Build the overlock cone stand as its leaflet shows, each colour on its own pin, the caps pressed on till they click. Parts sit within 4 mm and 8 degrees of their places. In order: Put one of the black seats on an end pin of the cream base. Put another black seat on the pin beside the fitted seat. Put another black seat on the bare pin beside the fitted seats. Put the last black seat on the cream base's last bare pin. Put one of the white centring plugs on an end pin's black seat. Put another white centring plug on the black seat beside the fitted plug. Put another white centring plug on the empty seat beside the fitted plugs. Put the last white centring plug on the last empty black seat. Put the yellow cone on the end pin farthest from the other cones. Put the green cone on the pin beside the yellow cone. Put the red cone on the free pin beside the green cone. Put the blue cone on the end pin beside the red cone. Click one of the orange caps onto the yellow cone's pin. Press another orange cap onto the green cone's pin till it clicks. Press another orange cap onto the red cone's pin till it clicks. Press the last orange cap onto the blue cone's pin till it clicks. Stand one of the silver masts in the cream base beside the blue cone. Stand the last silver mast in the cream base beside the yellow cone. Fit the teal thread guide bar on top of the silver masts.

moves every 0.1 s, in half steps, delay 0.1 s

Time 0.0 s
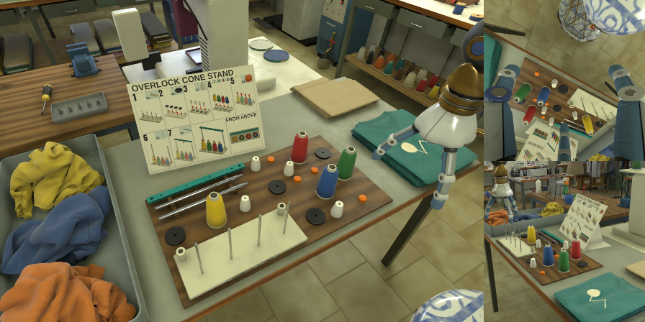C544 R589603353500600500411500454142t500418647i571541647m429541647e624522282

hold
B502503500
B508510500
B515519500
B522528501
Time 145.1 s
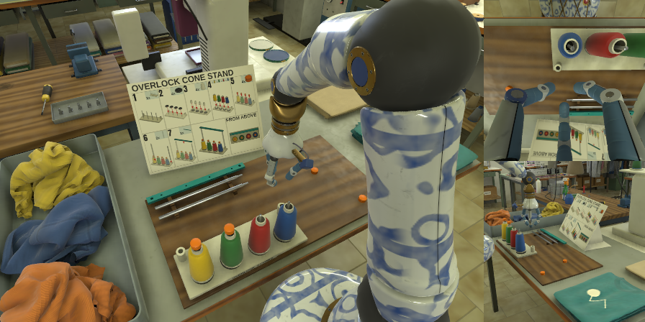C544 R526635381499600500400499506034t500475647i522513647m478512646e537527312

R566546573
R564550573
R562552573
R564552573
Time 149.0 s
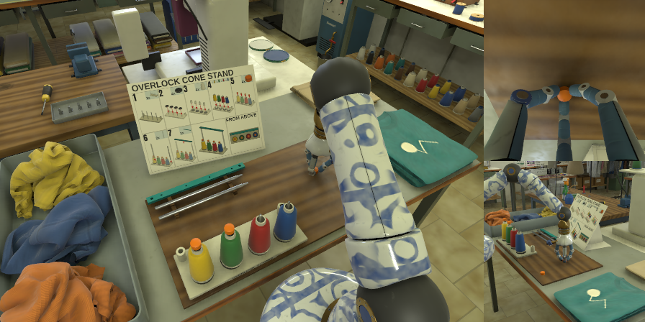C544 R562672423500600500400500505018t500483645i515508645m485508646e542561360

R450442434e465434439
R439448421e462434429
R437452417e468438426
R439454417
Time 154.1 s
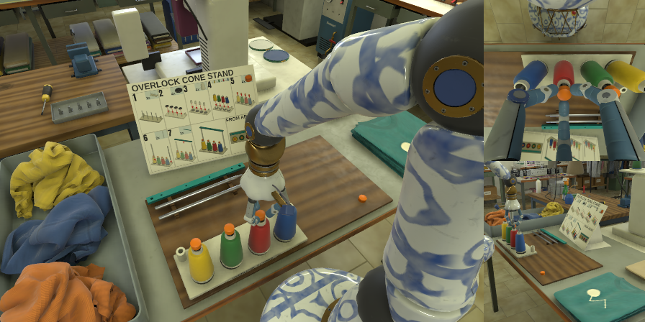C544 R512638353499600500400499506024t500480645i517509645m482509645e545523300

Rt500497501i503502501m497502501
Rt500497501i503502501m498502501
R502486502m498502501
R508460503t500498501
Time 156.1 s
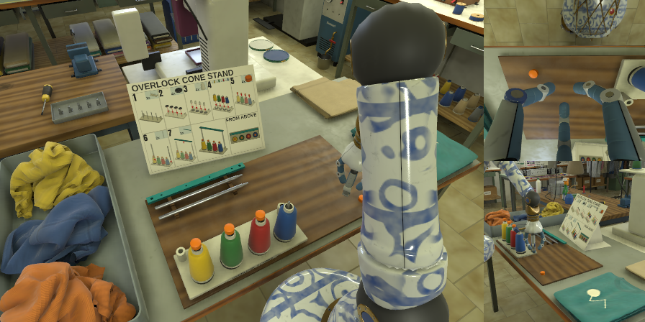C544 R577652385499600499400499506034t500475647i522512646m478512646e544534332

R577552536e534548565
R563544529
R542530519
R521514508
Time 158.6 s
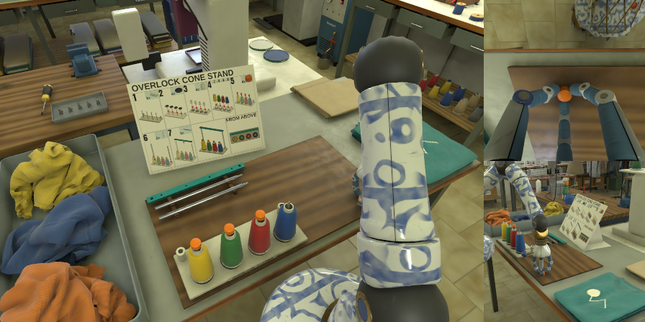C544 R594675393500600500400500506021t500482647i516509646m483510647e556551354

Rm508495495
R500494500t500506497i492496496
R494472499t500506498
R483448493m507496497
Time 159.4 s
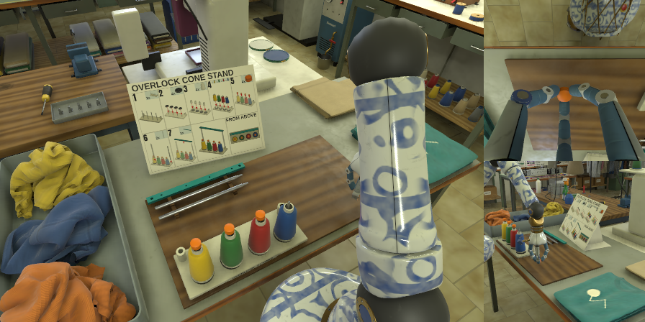C544 R583660388500600501400500505018t500483646i515508645m485509645e549542344

R412448457
R410446459
R410446459
R410448459498500500500
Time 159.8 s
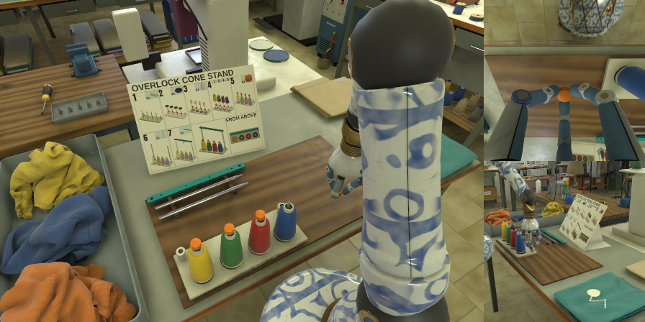C544 R564649378500600501400500506018t500483646i515508645m485509645e541531326

R410448459
R410446457
R410446457
R412448459
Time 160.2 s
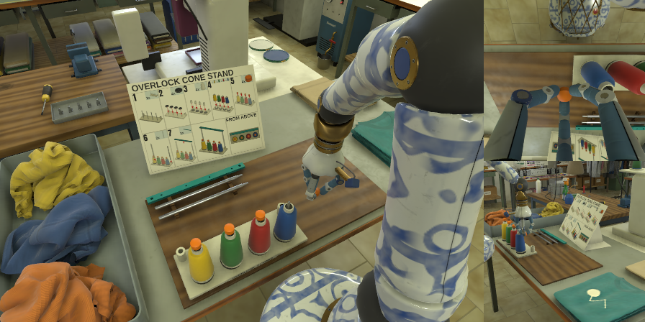C544 R545638369500600501400500506018t500483646i515508645m485509645e544524308

R423454466
R440464473
R467480485
R488492495
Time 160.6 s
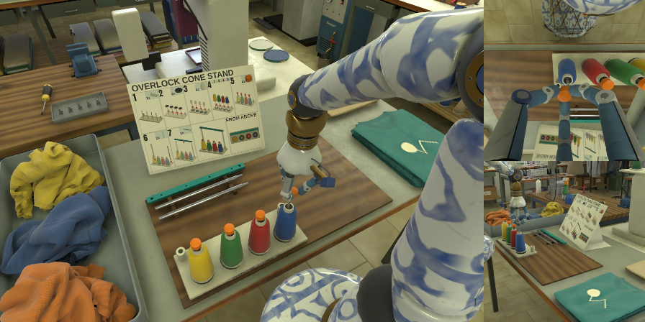C544 R530629362500600500400500506018t500483646i515508645m485509645e553522298

R498498500500500500500
hold
hold
R500520500
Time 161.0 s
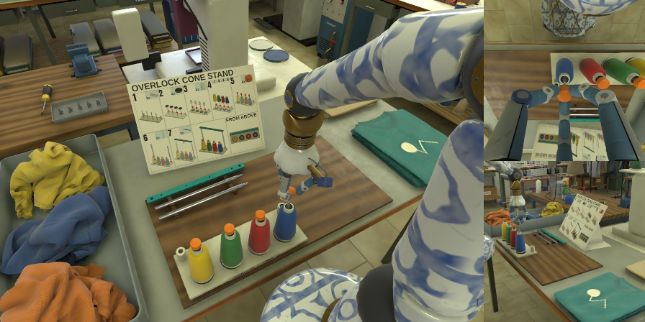C544 R530629362500600500400500506018t500483646i515508645m485509645e553522298

R500536500498500500500
R500532500t500506497m506495497
R500516500
R500510500
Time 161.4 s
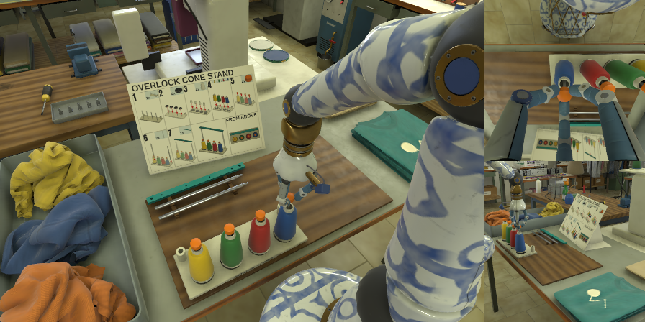C544 R530634362500600499400500506018t500483646i515508645m485509645e549522300

R500512500
R500514500
R500510500
R500506500
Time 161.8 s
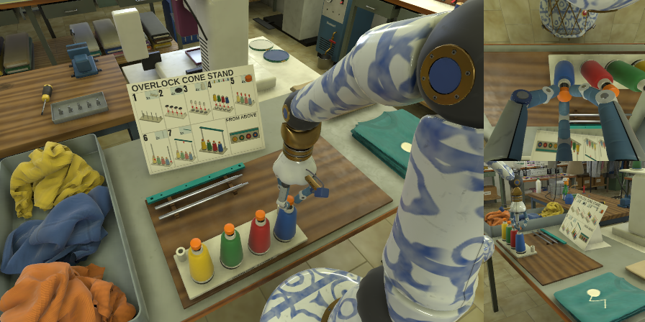C544 R530637362500600499400500506018t500483645i515509645m484509646e547523302

hold
hold
hold
R500504500t500511495i487492493m513493494
R500510500t500516492i480488488m519489489
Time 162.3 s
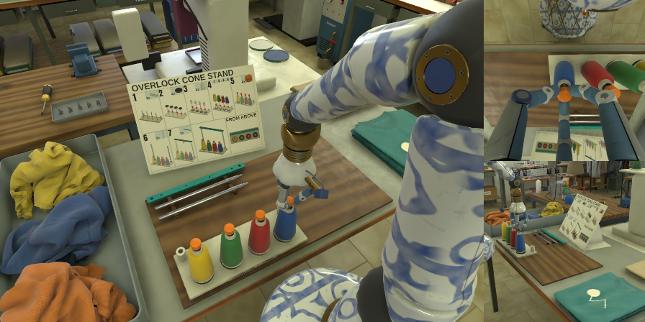C544 R530638362500600500400500506018t500483645i515509645m484509646e546523302

R500516500m520489489
R500518500t500516492
R500516500m519489489
R500510500
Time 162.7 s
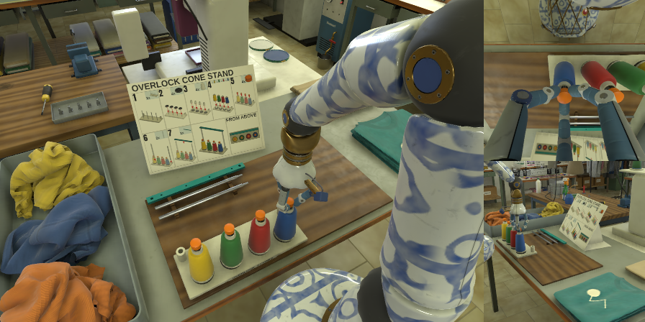C544 R530640362500600500400500506016t500484645i514507644m486508645e545523303

R500502500m520489488
R500496500
R500492500
R500492500
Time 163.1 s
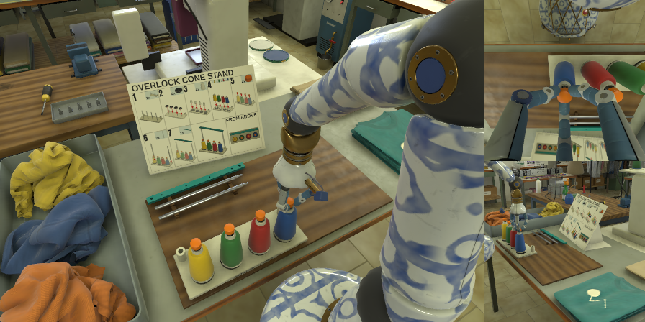C544 R530639362500600500400500506016t500484645i514508645m486509645e545523303

R500492500
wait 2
Rt500512494i484491491m516490491
Rt500504498i494497497m506497497
Rt500499500i501500500m499500500
Rt500499500i501501500m499501500
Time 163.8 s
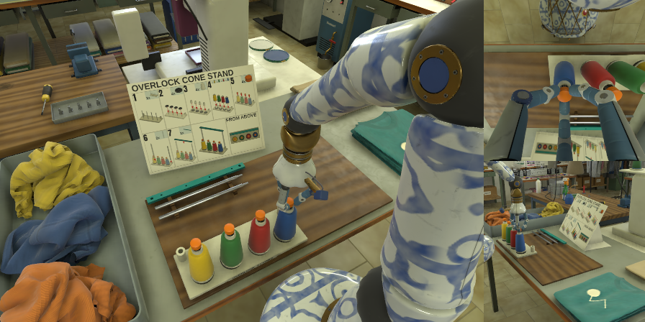C544 R530638362500600499400500506018t500483646i515508646m485509646e546523303

Rt500499500i501501500m499501500
Rt500498499i501501499m499501499
Rt500495500i504502500m496502500
Rt500495500i504502500
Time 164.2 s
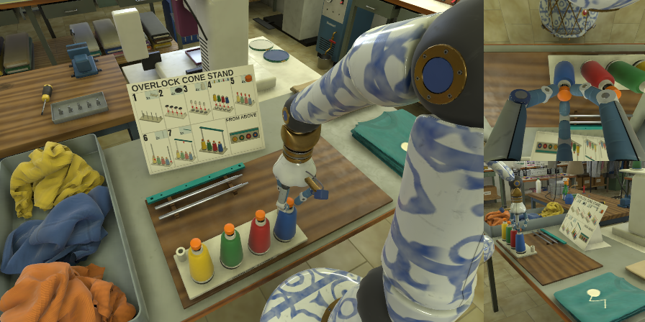C544 R530638362500600500400500506023t500481645i517510645m483510646e546523302

Rt500496501i504502501
Rt500498501m498501500
R500496500i502501501
R496474502500498500500t500499500
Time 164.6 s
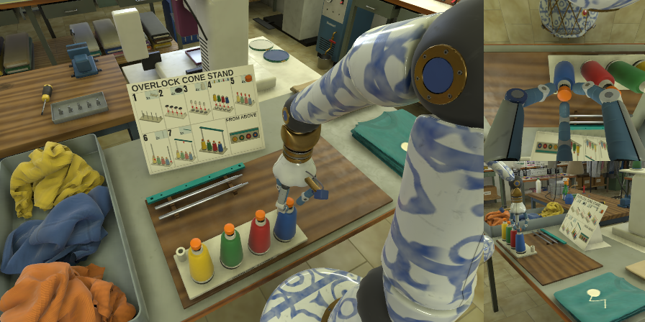C544 R530638362500600500400500506032t500476646i521512646m479512646e546523302

R489452507500494500500
R467452517500482500500
R444466529502470498500
R431492536502464498500e442510521
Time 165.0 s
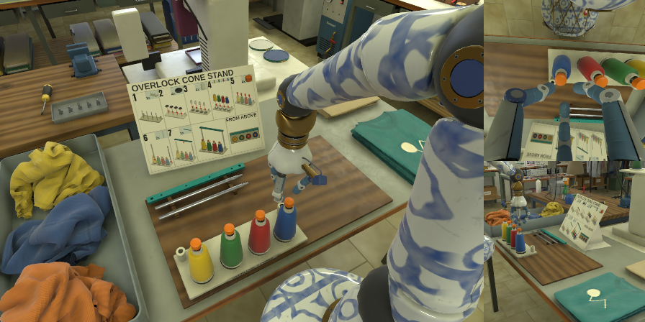C544 R525629365500600500400500497033t500475646i522512647m479513646e549522300

R431510538502464500500
R431522538500464500500
R435530536500464502500
R435538536502464502500
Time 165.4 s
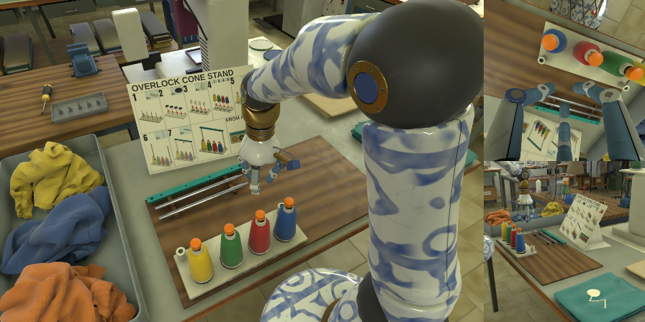C544 R510632372502600501405502470034t500475646i522512647m479513646e535526306

R433544536504462502500
R431550536502462502500
R433554536502464502500
R433558538502464502500
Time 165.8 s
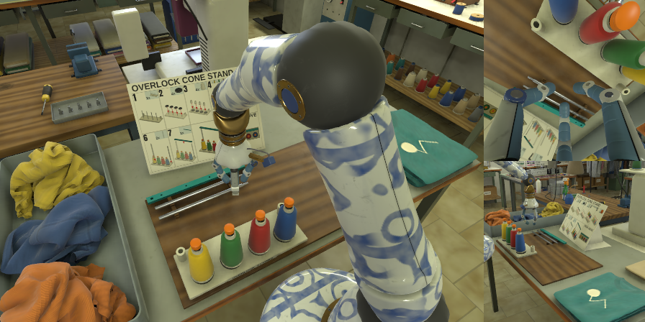C544 R495641380501600502417502445034t500475646i522512647m479513646e522533315

R435560538502464502500
R433560536502464504500e453552542
R435560536502464504500
R444552529502470504500
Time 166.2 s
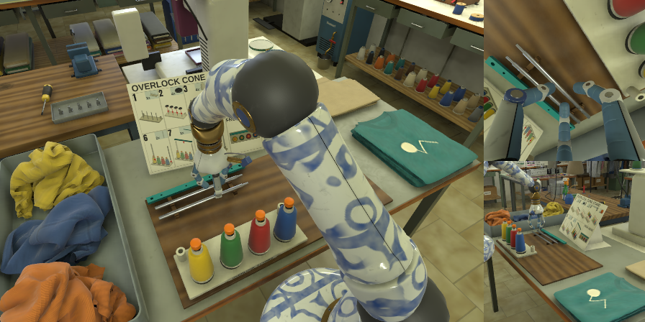C544 R480654387500600502434502425034t500475646i522512647m479513646e511543324

R460540523502476502500
R477522514502486502500
R490508505
hold
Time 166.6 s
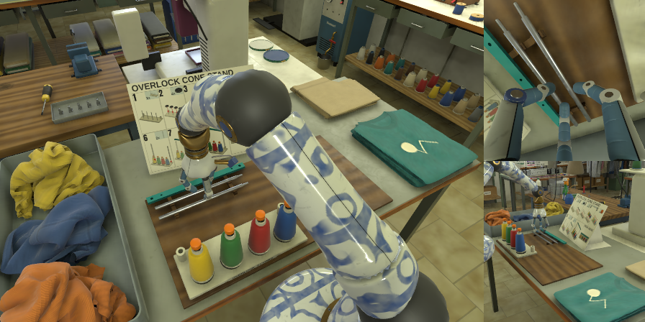C544 R473661391499600503446502416034t500475646i522512647m479513646e505552331

R502500500
R502504500t500502500i498499500m501499500
R502516502t500503499i495497498m504497498
R500530504t500501500i499499500m501499500
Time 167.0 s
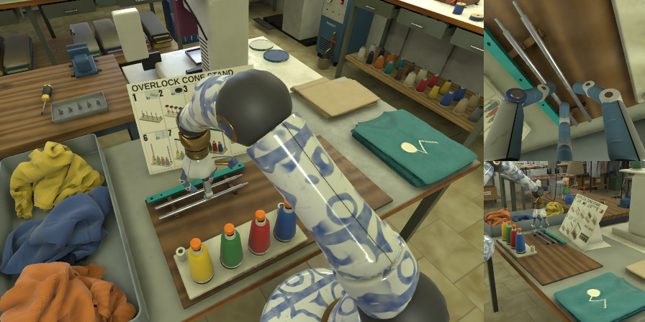C544 R473662391498600503446502416032t500476646i521512647m479512646e505552331

R500538504t500503499i495497498m505497498
R500536502t500508497i490494495m510495496
R500534500t500501500i498500500m501500500
R500530500t500497501i505503502m496502502
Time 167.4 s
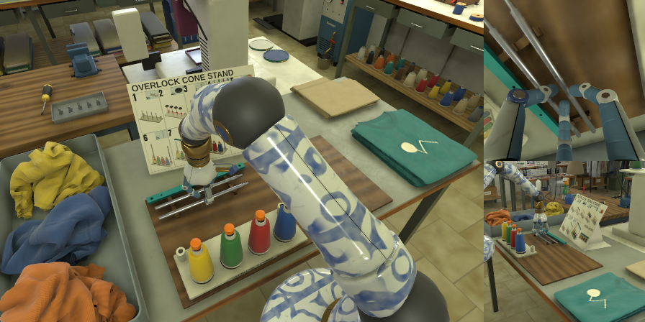C544 R473669392498600503446502416017t500482644i513507643m486508643e504556333

R502522498t500495502
R502512496m496502502
R502504498t500499501
hold
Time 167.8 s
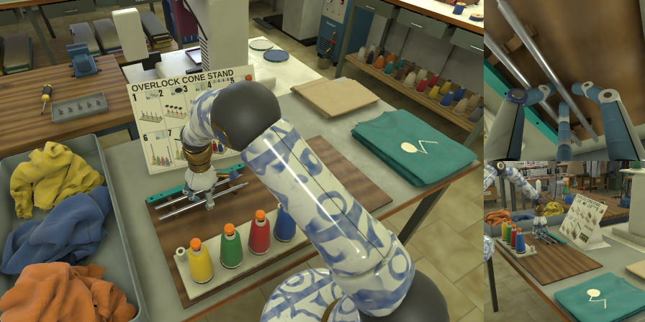C544 R473674392498600503446502416029t500477646i520511646m480511646e503558335

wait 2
Ri492496501
hold
Ri491495500
Ri489493497
